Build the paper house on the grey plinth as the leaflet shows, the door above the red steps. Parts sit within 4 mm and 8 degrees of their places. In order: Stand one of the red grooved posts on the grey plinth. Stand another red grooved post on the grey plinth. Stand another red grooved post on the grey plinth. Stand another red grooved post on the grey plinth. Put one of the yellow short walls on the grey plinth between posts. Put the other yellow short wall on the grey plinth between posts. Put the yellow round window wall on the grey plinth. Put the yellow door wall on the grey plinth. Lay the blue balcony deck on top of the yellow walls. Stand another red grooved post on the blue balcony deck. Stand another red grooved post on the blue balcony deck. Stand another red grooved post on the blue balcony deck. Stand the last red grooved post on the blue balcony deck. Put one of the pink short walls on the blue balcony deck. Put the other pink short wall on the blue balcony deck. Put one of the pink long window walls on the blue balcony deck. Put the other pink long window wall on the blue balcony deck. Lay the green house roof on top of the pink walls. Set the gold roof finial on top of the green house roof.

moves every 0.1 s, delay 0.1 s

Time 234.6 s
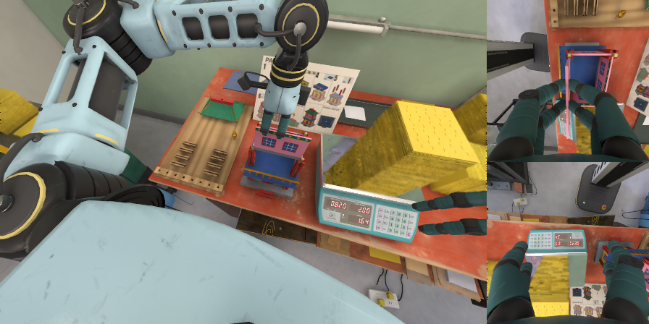C560 R591569261500600500403500522112t519434631i519566631m481566631r481434631e621537195 L520581320498600495530505595000t518506631i519492631m481493631r481506630e445535331 E525560

L498506500
hold
hold
L499500499
hold
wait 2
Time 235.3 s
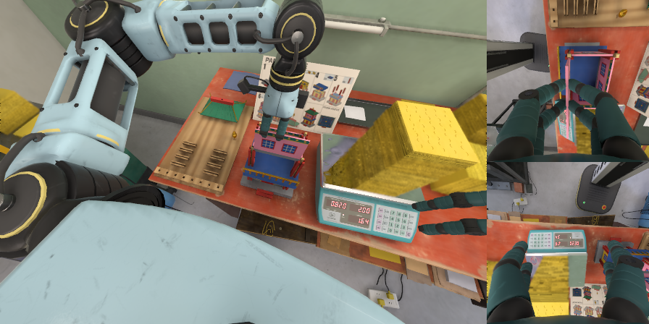C560 R591569261500600500403500522112t519434631i519566631m481566631r481434631e621537195 L520582320498600495530505595000t518506631i519492631m481493631r481506630e445536331 E525560

L499507499
L498515499
L498526499
L498533499
L499538499e500513502
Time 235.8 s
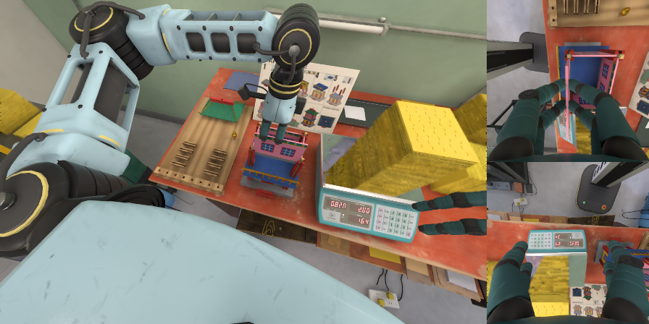C560 R591569261500600500403500522112t519434631i519566631m481566631r481434631e621537195 L520587320498600495530505595000t518506631i519492631m481493631r481506630e445538332 E525560

L499539499
L499535499
L498530499
L498523499
L498517499
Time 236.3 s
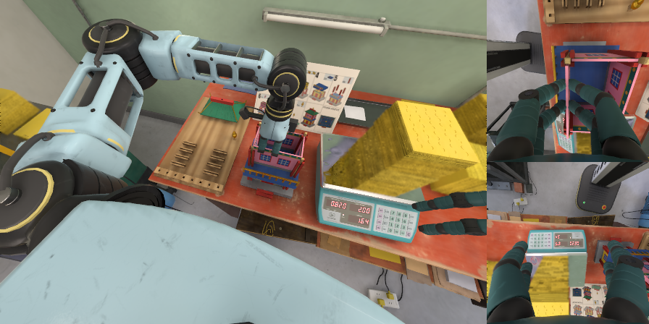C560 R591569261500600500403500522112t519434631i519566631m481566631r481434631e621537195 L520602320498600495530506595000t518506631i519492631m481493631r481506630e445544333 E525560

L499510499
hold
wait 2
Lt500485492i500524486m500524485r500479487
Lt500495498i500509497m500509496r500492497
Lt500501500i500499500m500499500r500501500
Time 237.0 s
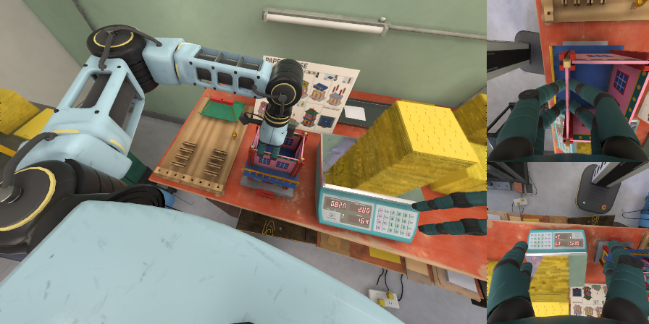C560 R591569261500600500403500522112t519434631i519566631m481566631r481434631e621537195 L520605320498600495530505595000t518507631i519491632m481492631r481507631e445545333 E525560

Lt500503500i500497500m500497500r500503500
Lt500505500i500495500m500495500r500505500
Lt500518499i500484499m500483499r500518500
Lt500527499i500475499m500475499r500527500
Lt500521499i500480499m500480499r500521500
Lt500511500m500488500
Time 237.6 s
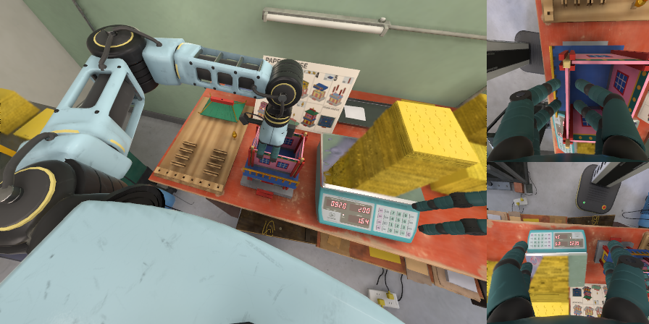C560 R591569261500600500403500522112t519434631i519566631m481566631r481434631e621537195 L520605320498600495530505595029t518523631i519478631m481478631r481522631e445545333 E525560

Li500496500
L499498500
L499494500
L499488500
L498481499
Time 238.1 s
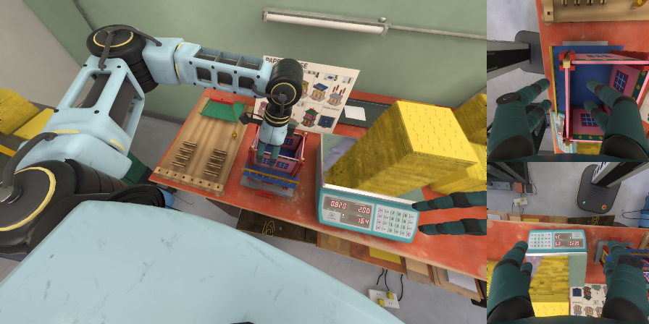C560 R591569261500600500403500522112t519434631i519566631m481566631r481434631e621537195 L520604320498600495530505595052t518534631i519466631m481466631r481534631e445544333 E525560

L498476499
L499474499
L499476500
L499480499
L499485499
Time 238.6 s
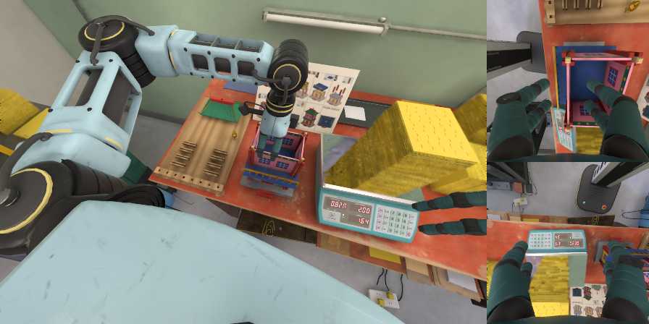C560 R591569261500600500403500522112t519434631i519566631m481566631r481434631e621537195 L520595320499600495530505595052t518534631i519466631m481466631r481534631e445541332 E525560

L499490499
hold
hold
hold
hold
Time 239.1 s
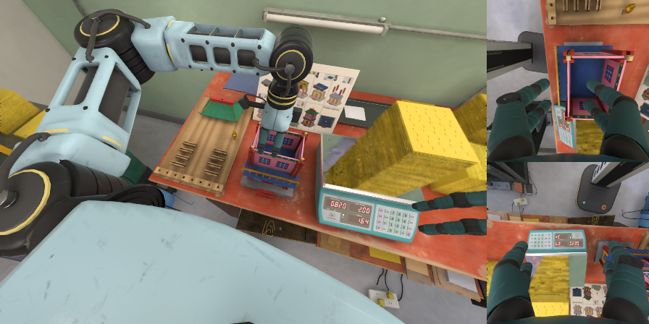C560 R591569261500600500403500522112t519434631i519566631m481566631r481434631e621537195 L520592320498600495530505595052t518534631i519466631m481466631r481534631e445540332 E525560

B500501496
B501503485
B503506470
B505509456
B506511444
B506513435
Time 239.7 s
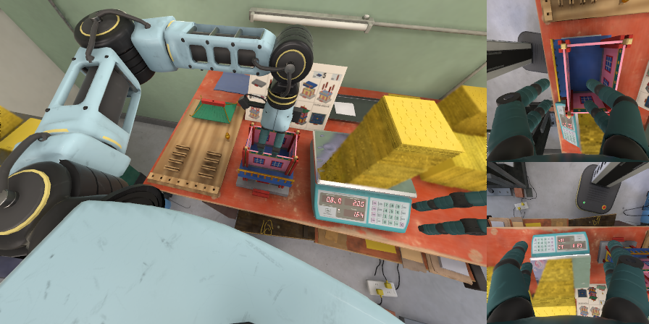C560 R591569262500600500403500522112t519434631i519566631m481566631r481434631e619537193 L520592320498600495530505595052t518534631i519466631m481466631r481534631e447540334 E525560

B507514430
B507514429
B507513432
B506512440
B505510450
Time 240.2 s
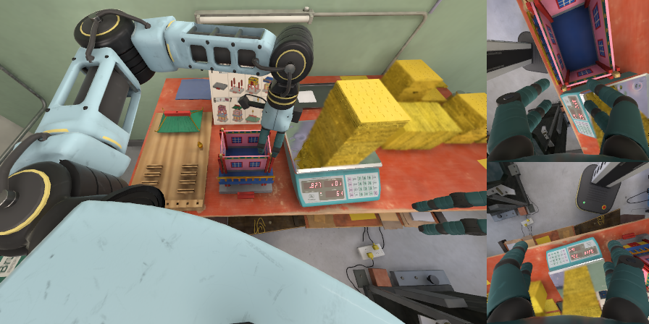C560 R591569261500600500403500522112t519434631i519566631m481566631r481434631e620537193 L520592320498600495530505595052t518534631i519466631m481466631r481534631e447540334 E525560

B503507464
B502504480
hold
hold
hold
